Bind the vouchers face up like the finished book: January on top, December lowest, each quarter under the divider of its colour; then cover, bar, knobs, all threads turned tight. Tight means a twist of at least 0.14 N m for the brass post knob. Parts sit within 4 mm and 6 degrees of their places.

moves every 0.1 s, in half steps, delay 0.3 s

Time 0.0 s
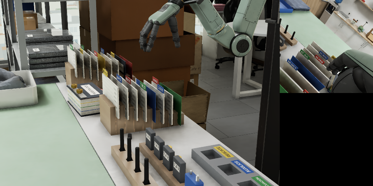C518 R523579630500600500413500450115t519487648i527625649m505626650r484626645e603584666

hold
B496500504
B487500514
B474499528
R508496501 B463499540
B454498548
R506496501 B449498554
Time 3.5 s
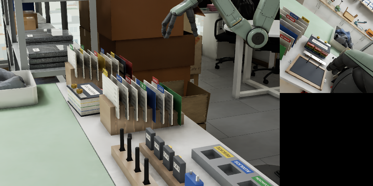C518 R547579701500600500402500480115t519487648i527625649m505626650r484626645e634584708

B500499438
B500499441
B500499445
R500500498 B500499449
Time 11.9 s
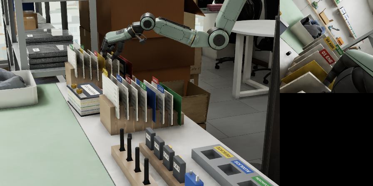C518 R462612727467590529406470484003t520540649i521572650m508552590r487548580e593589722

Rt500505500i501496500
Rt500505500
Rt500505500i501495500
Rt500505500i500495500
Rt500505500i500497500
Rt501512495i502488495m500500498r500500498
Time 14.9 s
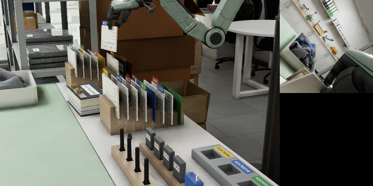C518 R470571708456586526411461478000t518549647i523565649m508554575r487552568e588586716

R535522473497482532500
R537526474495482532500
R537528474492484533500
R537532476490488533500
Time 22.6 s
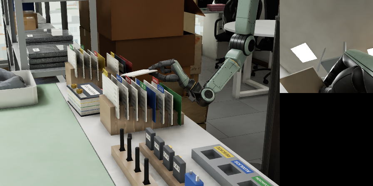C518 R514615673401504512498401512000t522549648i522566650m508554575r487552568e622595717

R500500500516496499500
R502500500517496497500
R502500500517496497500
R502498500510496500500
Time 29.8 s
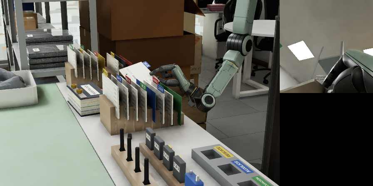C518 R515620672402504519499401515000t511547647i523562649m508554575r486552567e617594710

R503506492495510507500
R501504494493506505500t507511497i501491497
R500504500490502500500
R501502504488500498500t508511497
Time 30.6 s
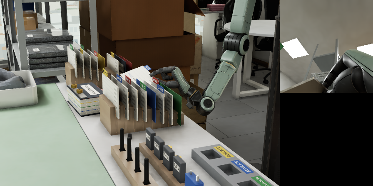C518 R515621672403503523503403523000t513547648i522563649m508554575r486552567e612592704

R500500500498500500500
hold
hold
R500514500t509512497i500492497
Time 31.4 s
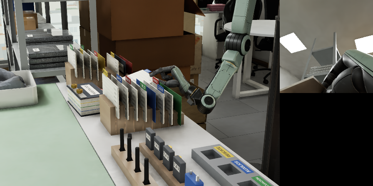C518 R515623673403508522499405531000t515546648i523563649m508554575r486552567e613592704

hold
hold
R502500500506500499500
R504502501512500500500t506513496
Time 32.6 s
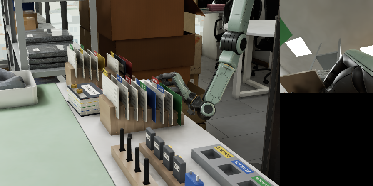C518 R516629673403505523499401517000t520546649i522565649m508554575r486552567e607589698

R502500502500496500500
R499502504502494500500
R499504504504496503500
R500504502506496503500
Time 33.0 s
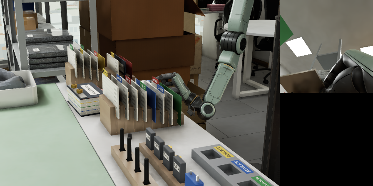C518 R516630673403505523499401517000t520546649i522565649m508554575r486552567e607589698

hold
R500502500502500500500
hold
hold
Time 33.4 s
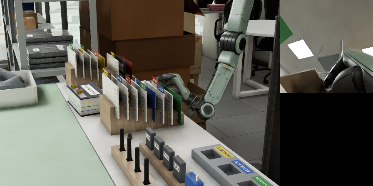C518 R516630673402503520500401514000t521546649i522565649m508554575r486552567e606590699

R500502502513500498500
R500504502523500496500
R500506500525498496500
R500510500525498496500
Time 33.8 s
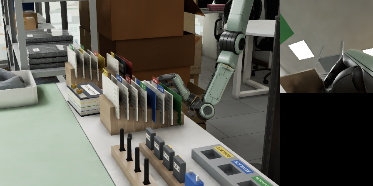C518 R516630673402503520500401513000t521546649i522565650m508554575r486552567e606589698

R498514500517498497500t502513496
R500514500509498497500
R500508500
hold
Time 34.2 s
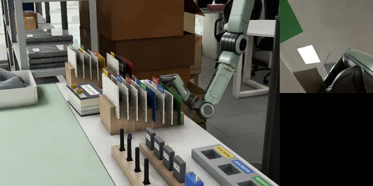C518 R515632674402502520497400495000t521546649i522565650m508554575r486552567e608591703

hold
R500500500
hold
hold
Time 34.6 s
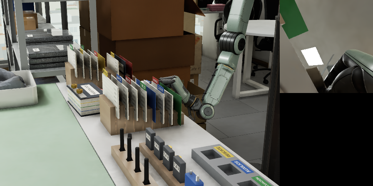C518 R515634674402502519496401491000t521547649i522566650m508554575r486552567e607590702

Rt501509497i501492497
Rt500503499i500497499
Rt500499500i500501500
hold
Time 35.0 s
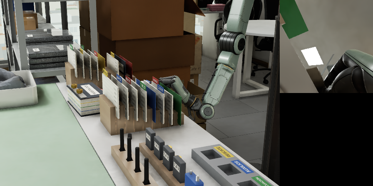C518 R515634673402503519496401491000t521547649i522566650m508554575r486552567e606590702

Rt500499500i500501500
hold
Rt500497500i499503500
Rt500497500
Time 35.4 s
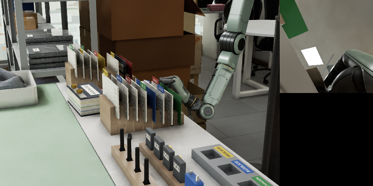C518 R515634673402503519496401491000t520545649i522567650m508554575r486552567e606590702

Rt501497500
Rt501498499i500501500
R504500501
R517498507
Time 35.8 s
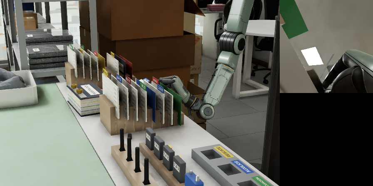C518 R515634673402503519496401491001t520542649i521569650m508554575r486552567e606590702

R531494511t500501500
R525480508500498500500
R512466502500496498500m500500501r500500501
R502460498500496498500t499500500m500499505r500498505
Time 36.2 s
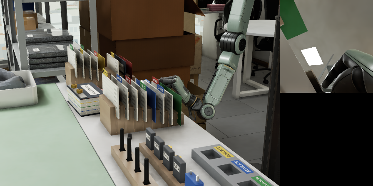C518 R517634674402503519495401491004t521539648i522570650m508554575r486552567e609591704

R495458493502492498500t499500500i500501500m500500505r501497507
R483454483503484494500m500499505r501497508
R473452477503478492500t499500500m500497506r500499507
R469450470506472489500m500498506r500500505
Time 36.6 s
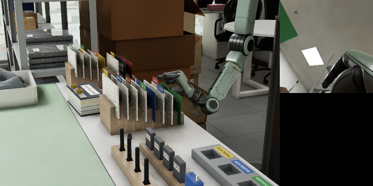C518 R520628675402504518494401491002t521541648i522570650m508554577r486551568e621594715

R466450464506468487500i499501500m500499505r500500503
R464450459507466485500r500500502
R463452455507468481500m500500503
R463454455510470479500m500501502
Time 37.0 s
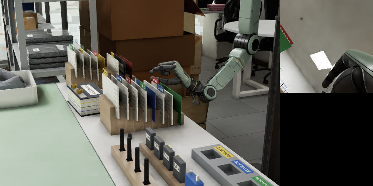C518 R515617669401510503489402486002t520540648i522571650m508551584r486548578e629595724

R463454453510470479500m500501502
R466456452508472477500
R464456449508476475500
R467462456508484477500
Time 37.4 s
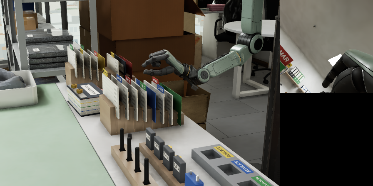C518 R507607658405524481480405476002t520540648i521572650m508552588r486548579e634595727

R478478472505492483500
R489488484502496490500
R494490487501496494500
R497490483501496494500
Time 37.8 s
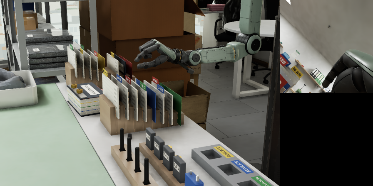C518 R500599648415542468469411466003t520540648i521572650m508552589r486548580e630595724

R497490481501494494500
R497490483503496494500
R494492489503500494500
R491492494501502494500
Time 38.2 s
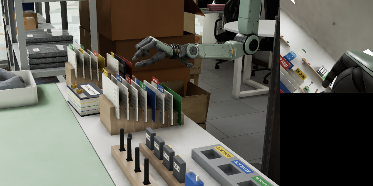C518 R499597644419548466465414463003t520540648i521572650m508552589r486548580e627595723

R491492492501502494500
R494490489501500494500
R494490487501498494500
R487482471505498485500
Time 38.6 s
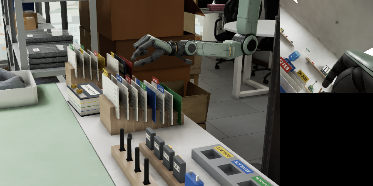C518 R497595642422552465462416461003t520540648i521572650m508552589r486548580e625595721

R476468451509500473500
R470460440510502467500
R470462436508506465500
R472464438508512465500
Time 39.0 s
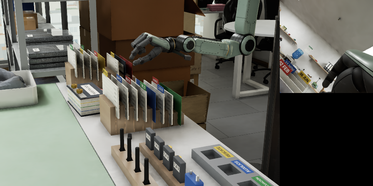C518 R496593638426558466456420459003t520540648i521572650m508552589r486548580e621595719

R475466443506514466500
R479470446506516466500
R481474446506518466500
R480476448505520468500
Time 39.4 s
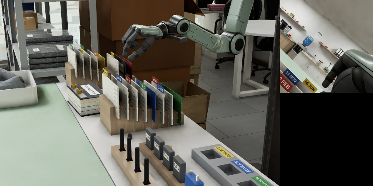C518 R490585624442577473435437457003t520540648i521572650m508552589r486548580e604590705

R482480450507522471500
R484484451507524471500
R486490453505524472500
R487500455505522472500
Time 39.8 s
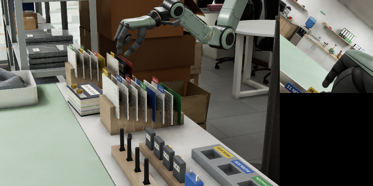C518 R486580613460590484417457465003t520540648i521572650m508552589r486548580e589580688

R487514459504522474500
R491524470503518480500
R496532485502510490500
R499524496
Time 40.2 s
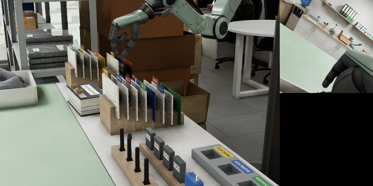C518 R483579601482598494403481482003t520540648i521572650m508552589r486548580e576562669

R500510500500500500500
hold
hold
R500502500
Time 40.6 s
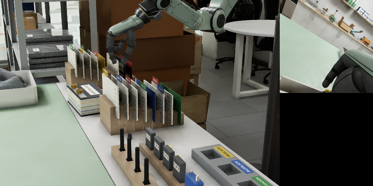C518 R483585598488599497401488489003t520540648i521572650m508552589r486548580e575559667

R500512500
R500522502
R500526502
R498530502
